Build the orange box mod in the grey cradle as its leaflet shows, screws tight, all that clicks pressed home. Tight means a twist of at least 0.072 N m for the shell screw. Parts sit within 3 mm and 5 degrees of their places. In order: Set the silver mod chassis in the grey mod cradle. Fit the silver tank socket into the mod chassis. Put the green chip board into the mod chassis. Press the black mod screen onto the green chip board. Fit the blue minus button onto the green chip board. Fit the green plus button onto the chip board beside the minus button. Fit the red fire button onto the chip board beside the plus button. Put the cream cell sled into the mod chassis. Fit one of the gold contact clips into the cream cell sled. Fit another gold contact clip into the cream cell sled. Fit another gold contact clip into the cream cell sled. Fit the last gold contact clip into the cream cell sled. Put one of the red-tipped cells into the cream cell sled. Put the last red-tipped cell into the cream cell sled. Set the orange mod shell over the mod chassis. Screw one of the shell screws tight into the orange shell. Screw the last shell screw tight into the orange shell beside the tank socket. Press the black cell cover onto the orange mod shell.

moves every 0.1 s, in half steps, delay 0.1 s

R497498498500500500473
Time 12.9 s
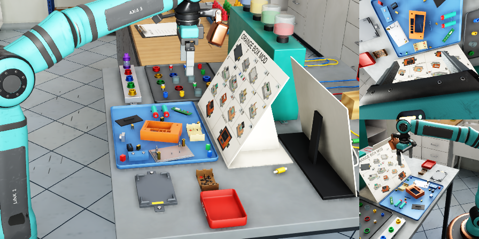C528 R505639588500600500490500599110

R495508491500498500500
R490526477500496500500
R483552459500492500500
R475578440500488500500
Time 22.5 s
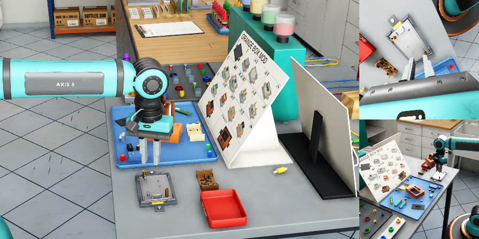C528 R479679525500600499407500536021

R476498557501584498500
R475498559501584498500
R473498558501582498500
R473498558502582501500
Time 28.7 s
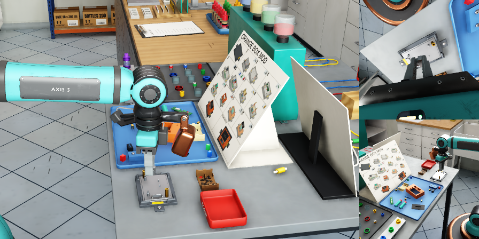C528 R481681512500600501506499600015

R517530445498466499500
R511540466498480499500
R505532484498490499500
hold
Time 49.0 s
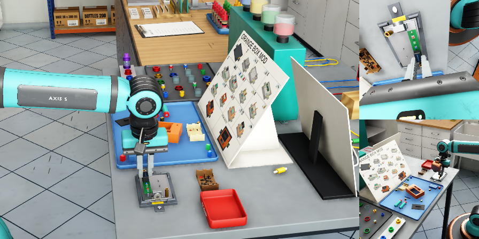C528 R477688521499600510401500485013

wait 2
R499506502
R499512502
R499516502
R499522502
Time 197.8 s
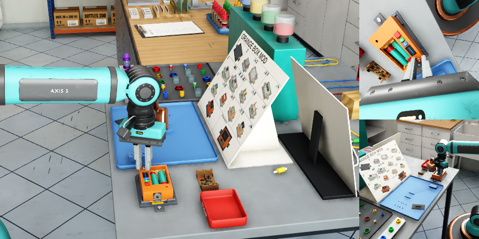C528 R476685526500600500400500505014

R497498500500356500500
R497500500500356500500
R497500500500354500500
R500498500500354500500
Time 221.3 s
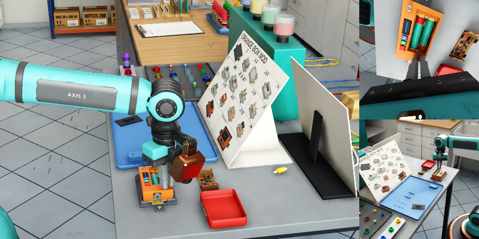C528 R491685505500600500589500545008

R500506500499644502500
R500504500500646500500
R498502499500646500500
R498502499500646500500
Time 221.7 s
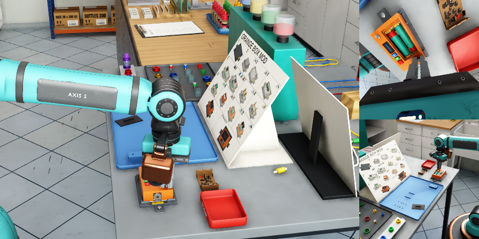C528 R491685505500600500593500464008

R498500499502640501500
R498500499502622501500
R498500499500596500500
R498500499500560500500
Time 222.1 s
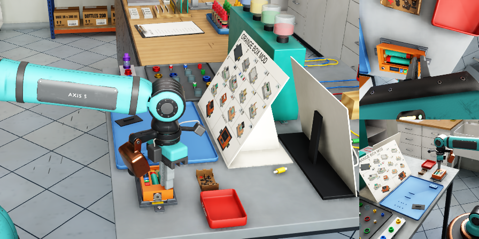C528 R491685505500600500549500413008

hold
hold
hold
hold
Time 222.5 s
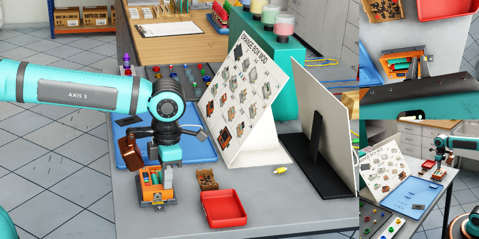C528 R491685505500600500524500403008

R497500500500500500510
R497500500500500500507
R497498500500496500500
R498496499500476500500
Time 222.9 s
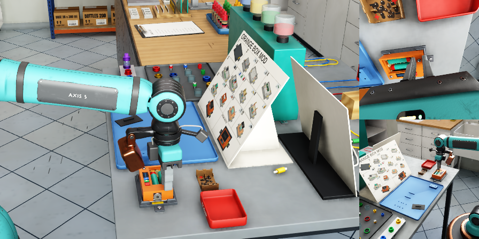C528 R491685505500600500524500403015

R500496500500450500500
R500498500500414500500
R499498502501384498500
R497498500501364498500
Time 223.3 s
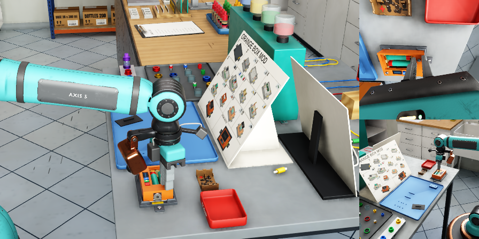C528 R491685505500600500553500415015

R497498500501358498500
R497498500498356499500
R497498500498356499500
R497498500498356499500
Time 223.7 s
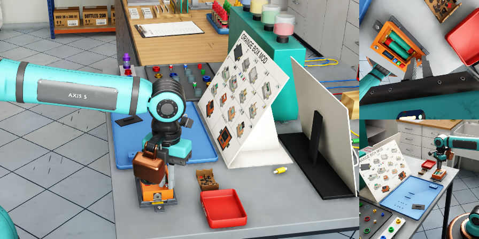C528 R491685505500600500598500481015

R497498500500356500500
R497498500500356500500
R498498499500354500500
R498498499501354498500
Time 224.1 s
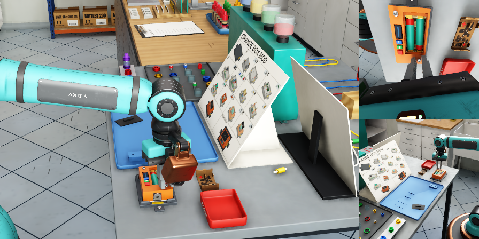C528 R491685505500600500580500560015

R498498499501356498500
R497498500501356498500
R497498500500356500500
R497498500500356500500
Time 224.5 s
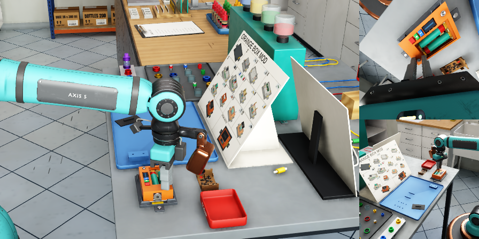C528 R491685505500600500509500600015

R498498499500356500500
R498498499501356498500
R498498499501356498500
R498498499500356500500
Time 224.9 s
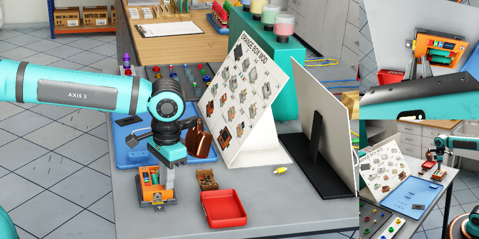C528 R491685505500600500432500573015

R498498499500354500500
R498498499500354500500
R498498499500356500500
R498498499500356500500
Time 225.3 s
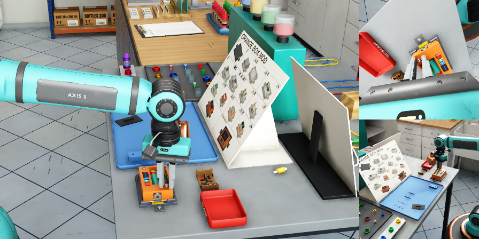C528 R491685505500600500400500498015

R500498500500356500500
R499498502500356500500
R499498502500360500500
R497498500500378500500
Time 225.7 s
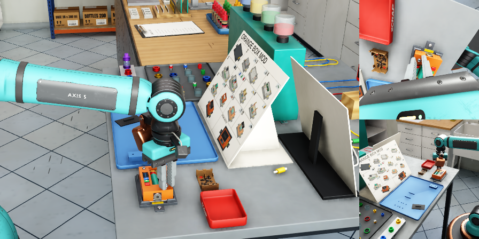C528 R491685505500600500434500425015

R498498499500404500485
R498498499500442500500
R498498499500472500500
hold
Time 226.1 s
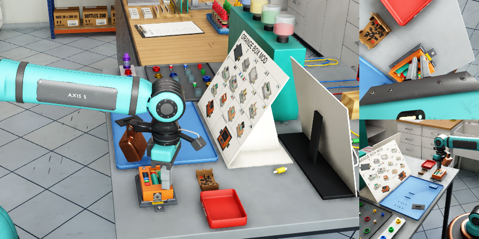C528 R491685505500600500480500402008

hold
hold
R498498499500524500500
R498498499500550500500
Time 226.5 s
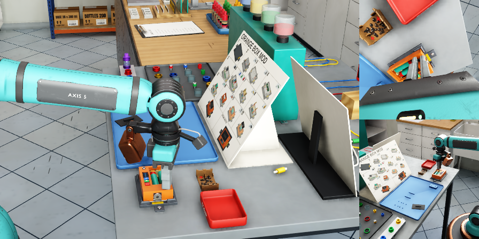C528 R491685505500600500482500402008

R498500499500588500500
R498500499500616500500
R498500499500634500500
R498500499500642500500
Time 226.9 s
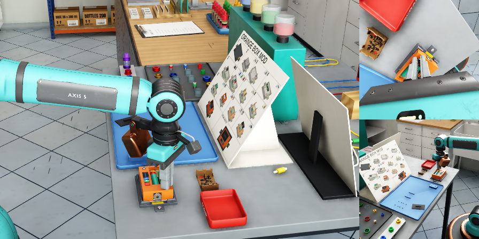C528 R491685505500600500436500423008

R498500499500644500500
R497500500500644500500
R497500500500644500500
R497500500500644500500
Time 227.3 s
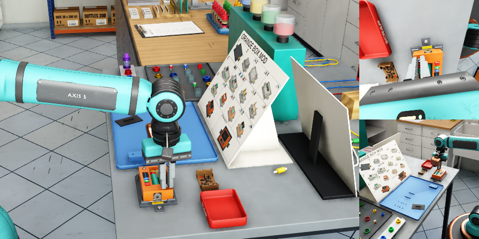C528 R491685505500600500400500495008

R497500500500644500500
R497500500500644500500
R497500500500644500500
R497500500500646500500
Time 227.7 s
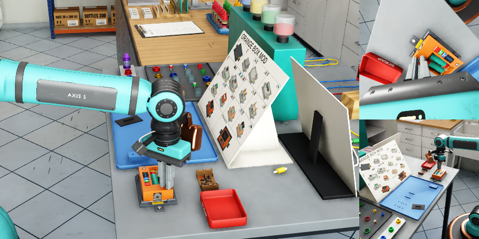C528 R491685505500600500429500571008

R497500500500646500500
R497500500500644500500
R497500500500644500500
R497500500500644500500
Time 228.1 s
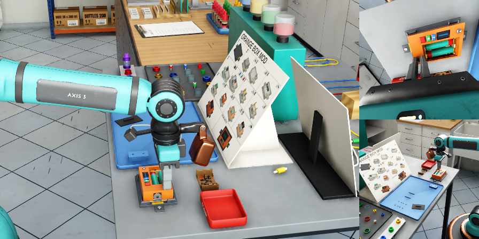C528 R491685505500600500505500600008

R499500502502644501500
R499500502502644501500
R499500502500644500500
R499500502500644500500
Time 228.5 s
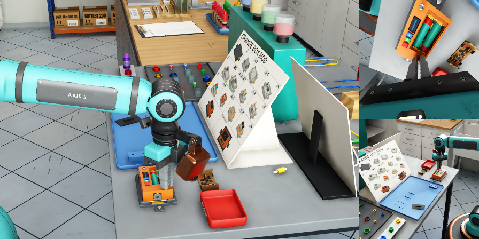C528 R491685505500600500578500563008

R499500502500644500500
R500500500500646500500
R500500500502646501500
R498500499502644501500
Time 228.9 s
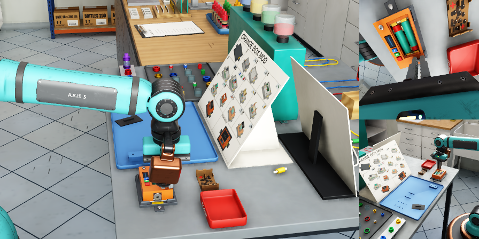C528 R491685505500600500599500484008

R498500499500644500500
R498500499500640500500
R498500499500622500500
R497500500500596500500
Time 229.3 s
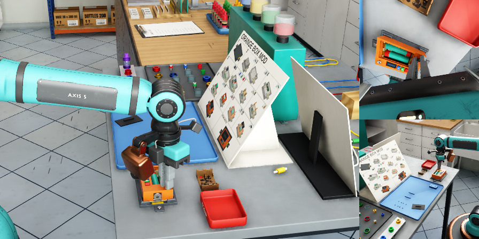C528 R491685505500600500563500423008

R497500500500558500500
R497500500500528500500
hold
hold
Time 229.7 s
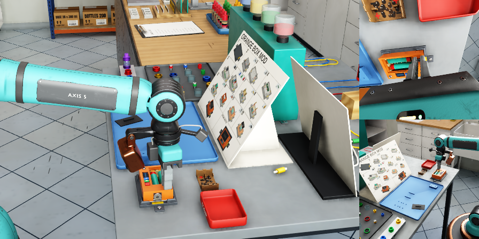C528 R491685505500600500525500403008

hold
R498500499500500500510
R498498499500500500507
hold
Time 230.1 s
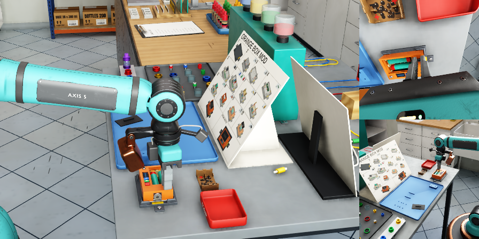C528 R491685505500600500524500403018

hold
R499498502500494500500
R499498502500476500500
R499498502500450500500
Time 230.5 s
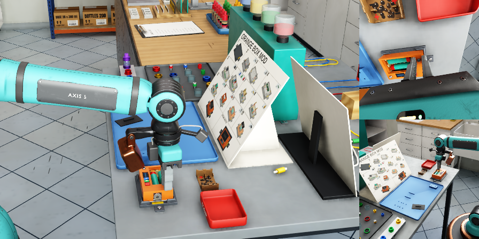C528 R491685505500600500525500403015

R497498500500414500500
R497498500500384500500
R497498500500364500500
R497498500500358500500
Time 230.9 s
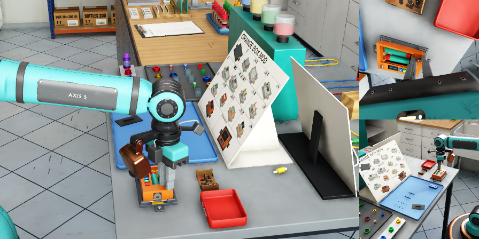C528 R491685505500600500569500427015

R497498500500356500500
R497498500500356500500
R498498499501356498500
R498498499501356498500
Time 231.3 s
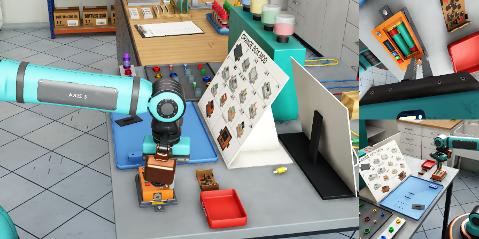C528 R491685505500600500599500512015

R498498499501356498500
R497498500498356499500
R497498500498354499500
R497498500500354500500
